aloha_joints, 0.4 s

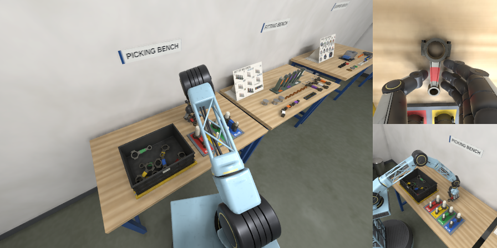R joints -12 60 -17 78 19 45 59, 858 13 804, 1 -3 -100, 34 -94 3, 32, tips 0 -28 175, 30 28 178, 0 27 178, -30 27 178. Torso joints 519. Base. Camera 18 191 1670, 67 -10 -73, -15 -99 0
[-0.206, 1.043, -0.300, 1.360, 0.332, 0.783, 1.032, 0.21, 0.000, -0.028, 0.175, 0.030, 0.028, 0.178, 0.000, 0.027, 0.178, -0.030, 0.027, 0.178, 0.519, 0.000, 0.000, 0.000]

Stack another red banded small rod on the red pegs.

[-0.206, 1.048, -0.301, 1.361, 0.331, 0.777, 1.034, 0.23, 0.000, -0.030, 0.176, 0.030, 0.028, 0.178, 0.000, 0.028, 0.178, -0.030, 0.028, 0.178, 0.519, 0.000, 0.000, 0.000]
